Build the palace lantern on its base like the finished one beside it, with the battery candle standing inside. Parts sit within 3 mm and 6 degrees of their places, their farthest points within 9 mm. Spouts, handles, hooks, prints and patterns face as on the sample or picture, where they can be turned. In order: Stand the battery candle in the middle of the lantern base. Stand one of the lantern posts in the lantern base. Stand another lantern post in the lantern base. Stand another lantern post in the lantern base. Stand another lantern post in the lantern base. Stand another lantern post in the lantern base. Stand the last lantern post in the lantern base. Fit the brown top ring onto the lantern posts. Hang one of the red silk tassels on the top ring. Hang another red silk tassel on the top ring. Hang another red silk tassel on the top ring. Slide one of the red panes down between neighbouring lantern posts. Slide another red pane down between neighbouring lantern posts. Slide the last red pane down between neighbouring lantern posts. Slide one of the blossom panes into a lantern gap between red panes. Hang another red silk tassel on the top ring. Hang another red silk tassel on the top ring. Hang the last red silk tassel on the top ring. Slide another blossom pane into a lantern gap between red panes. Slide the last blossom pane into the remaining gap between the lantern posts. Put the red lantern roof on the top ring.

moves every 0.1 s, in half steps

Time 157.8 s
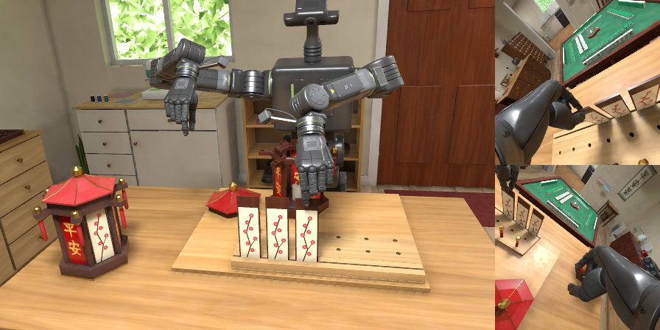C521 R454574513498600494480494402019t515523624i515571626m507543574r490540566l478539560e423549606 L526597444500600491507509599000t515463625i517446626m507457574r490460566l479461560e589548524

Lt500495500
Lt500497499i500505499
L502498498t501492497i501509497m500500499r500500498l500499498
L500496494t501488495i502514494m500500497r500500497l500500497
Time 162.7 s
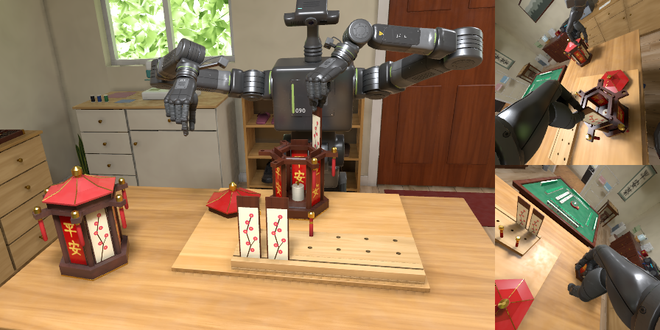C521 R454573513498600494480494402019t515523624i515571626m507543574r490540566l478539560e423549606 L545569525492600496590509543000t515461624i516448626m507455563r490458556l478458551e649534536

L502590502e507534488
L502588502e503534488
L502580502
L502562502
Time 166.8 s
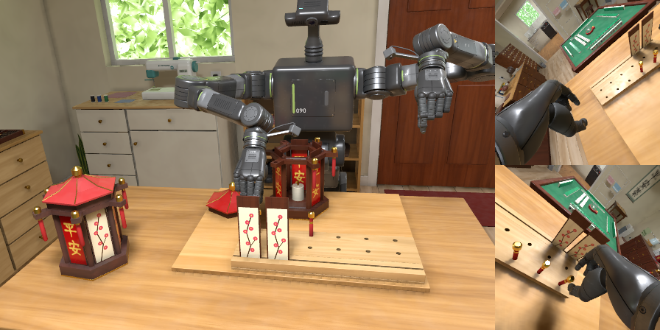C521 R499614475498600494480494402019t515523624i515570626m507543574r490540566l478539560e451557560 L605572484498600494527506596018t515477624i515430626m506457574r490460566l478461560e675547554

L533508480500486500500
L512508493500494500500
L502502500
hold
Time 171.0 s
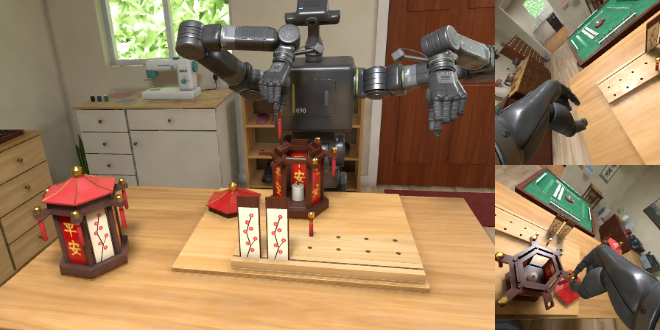C521 R519569536496600494452493413005t515531624i516557626m507545562r490543556l478542551e456518576 L609573481498600494520506598018t515477624i515430626m506457574r490460566l478461560e675548554

R520514567502510500500e533458518
R510522537e518484501
R501520512
hold
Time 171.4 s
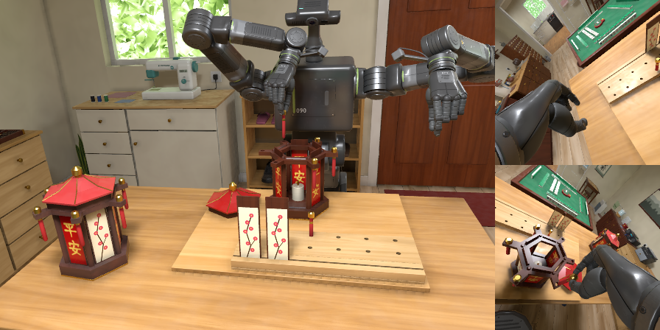C521 R522573545495600495448493415005t515531624i516557626m507545562r490543556l478542551e460512578 L609573481498600494520506598018t515477624i515430626m506457574r490460566l478461560e675548554

R498502502500500500500
hold
hold
R498500498502500498500
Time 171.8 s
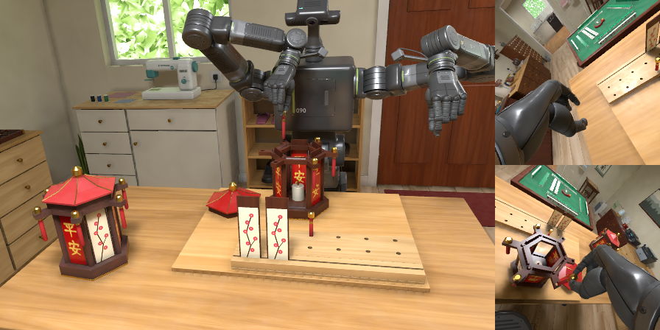C521 R522573545495600495448493415005t515531624i516557626m507545562r490543556l478542551e461512578 L609573481498600494520506598018t515477624i515430626m506457574r490460566l478461560e675548554

R496504496502500496500
R496508498
R498508502
R500510502
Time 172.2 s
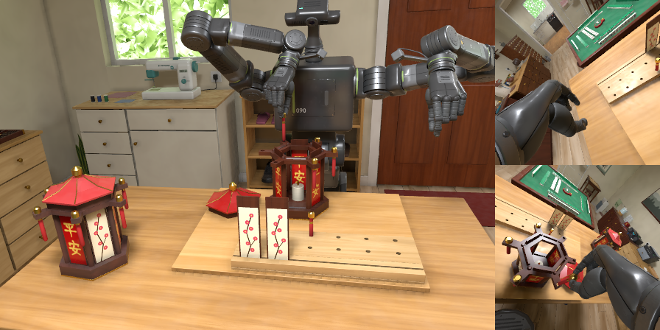C521 R522575544497600496448495415005t515531624i516557626m507545562r490543556l478542551e460513577 L609573481498600494520506598018t515477624i515430626m506457574r490460566l478461560e675548554

R500510502
R498506502
hold
hold
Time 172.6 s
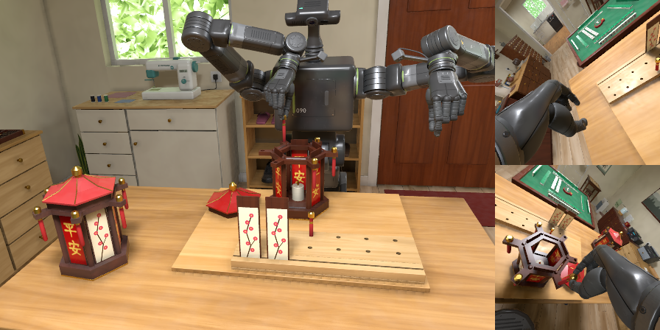C521 R522576544497600496448495415005t515531624i516557626m507545562r490543556l478542551e460514577 L609573481498600494520506598018t515477624i515430626m506457574r490460566l478461560e675548554

hold
R498520502
R498542502
R498562502
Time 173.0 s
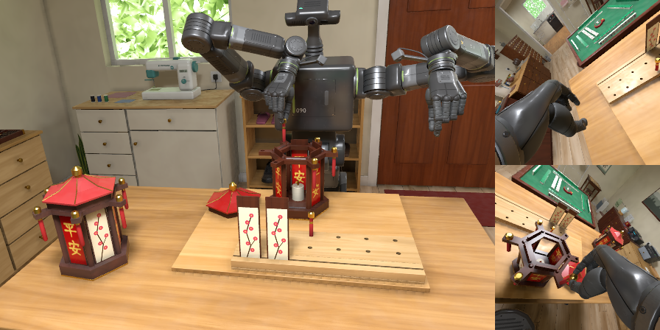C521 R522580545497600496448495415005t515531624i516557626m507545562r490543556l478542551e460515575 L609573481498600494520506598018t515477624i515430626m506457574r490460566l478461560e675548554

R498566502
R498560502
R498544502e511512481
R500522502
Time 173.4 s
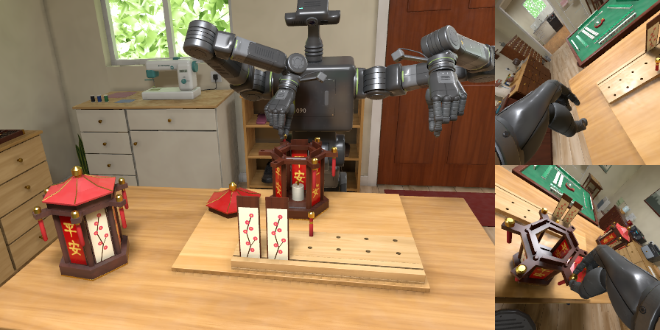C521 R522593544497600496448495415005t515531624i516557626m507545562r490543556l478542551e462520569 L609573481498600494520506598018t515477624i515430626m506457574r490460566l478461560e675548554

hold
hold
hold
R498500502t501505499i501495499
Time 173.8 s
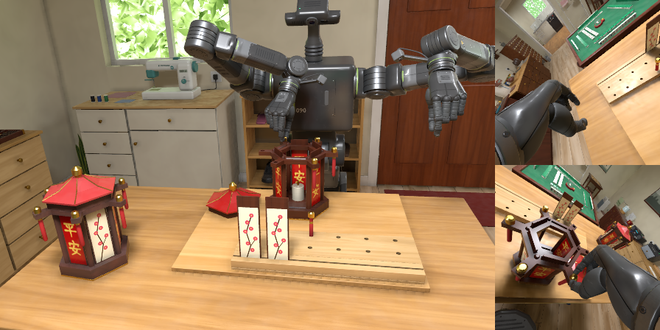C521 R522593544497600496448495415005t515531624i516557626m507545562r490543556l478542551e463520569 L609573481498600494520506598018t515477624i515430626m506457574r490460566l478461560e675548554

Rt500501500i500500501
Rt500499500i500501500
Rt500499500i500502500
R498498502t500498500i500502499
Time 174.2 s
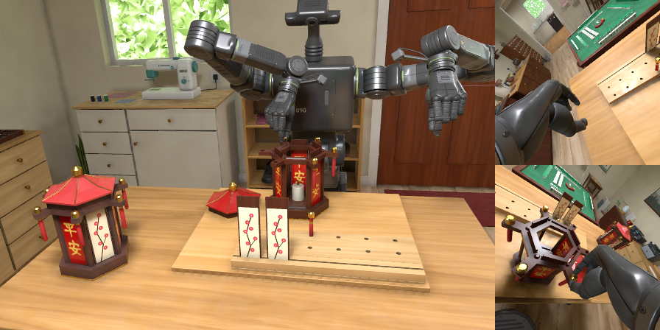C521 R522594544497600495448495415008t515529624i516559626m507545562r490543556l478542551e463520568 L609573481498600494520506598018t515477624i515430626m506457574r490460566l478461560e675548554

R498492502t500497500i499503500
R498474502t500492500i499512499m500498503r500498504l500499503
R498458498t500494500i499510500m500499507r500499503
R495452472500496500500t500498500m500499505r500498507l501498506
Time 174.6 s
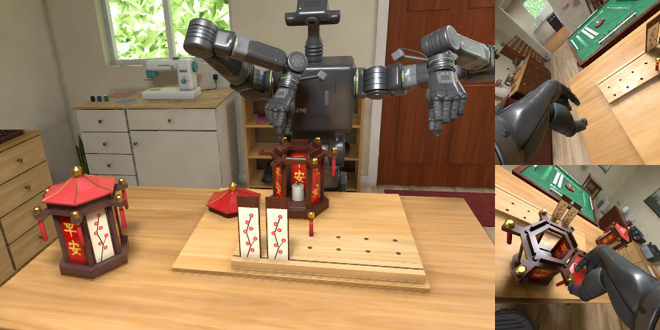C521 R522589544497600496448495415018t515523624i515568625m507543566r490542559l478541553e462518571 L609573481498600494520506598018t515477624i515430626m506457574r490460566l478461560e675548554

R493458444500492500500m500500506r500500504l500499503
R491476413500488500500m500500502r500500504l500500503
R489494399500486500500m500500502r500500502l500500502e485526489
R488502391498484500500m499500502r500500502e489530485
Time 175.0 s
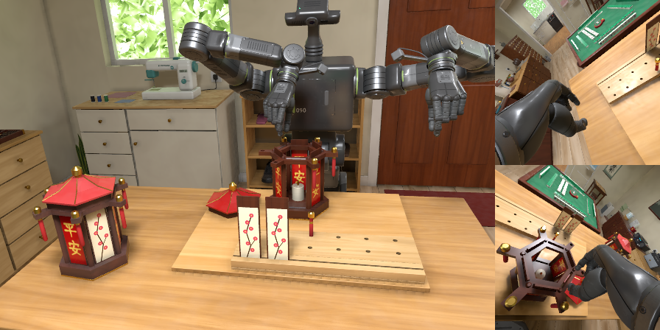C521 R521584529497600496454495411018t515524624i515570626m507543570r490541564l478540557e458522571 L609573481498600494520506598018t515477624i515430626m506457574r490460566l478461560e675548554

R488500391498484500500e495530482
R488502391498486500500m500500502r500499501l501500501e499530478
R490502393496486500500m500500502r500499501e505528476
R490506393496484500500r500499501e507530474
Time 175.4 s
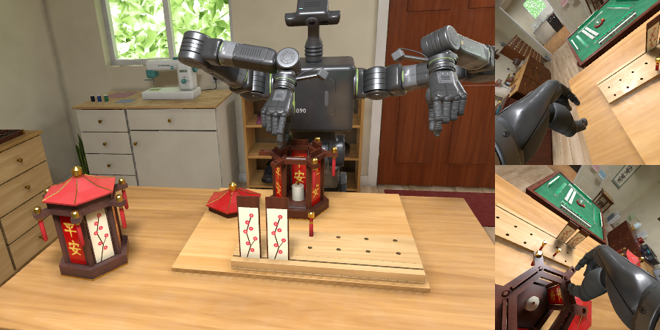C521 R519585506497600496464495407018t515524624i515571626m506543573r490540565l479540559e458527567 L609573481498600494520506598018t515477624i515430626m506457574r490460566l478461560e675548554

R490514393498484498500m500501502l500499501e516532469
R489532401498486498500
R491552409498488500500
R494570420496488500500
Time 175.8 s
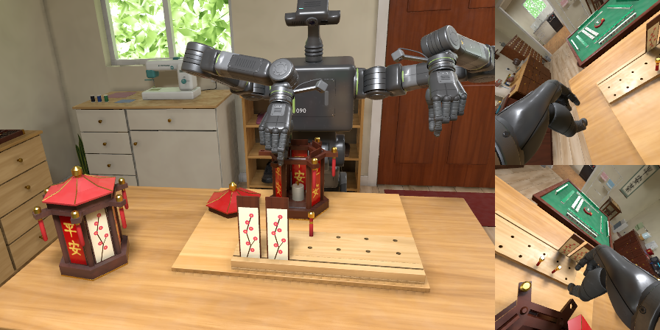C521 R516591485498600495473495404019t515524624i515571626m506544574r490540566l479539560e461535560 L609573481498600494520506598018t515477624i515430626m506457574r490460566l478461560e675548554

R494580430496490500500
R495586446498492500500
R496582462498494500500
R501568480
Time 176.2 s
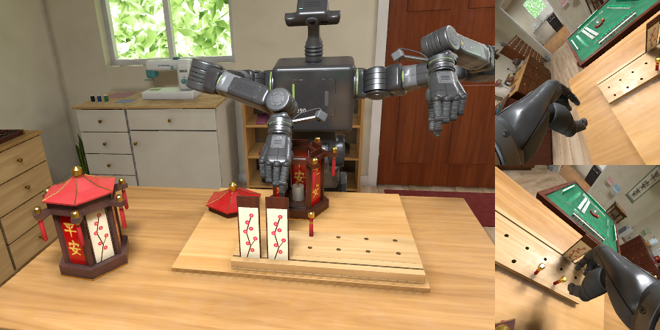C521 R515607473498600495479494402019t515524624i515571626m506544574r490540566l479539560e464546554 L609573481498600494520506598018t515477624i515430626m506457574r490460566l478461560e675548554

R500548494
R500524502
R500508504
hold
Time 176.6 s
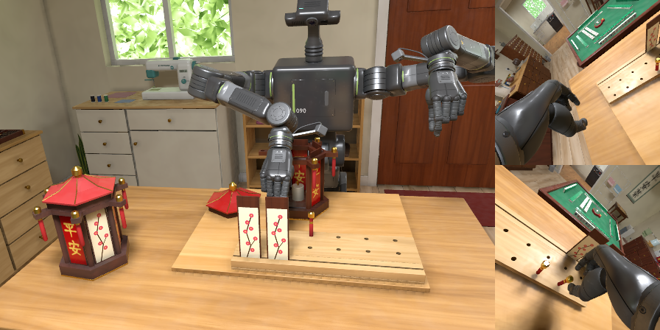C521 R516614472498600494479494402019t515524624i515571626m506544574r490540566l479539560e465550553 L609573481498600494520506598018t515477624i515430626m506457574r490460566l478461560e675548554

hold
R498508502t500505500i500493500
R498520502500498498500
R498524502t500505500i500493500
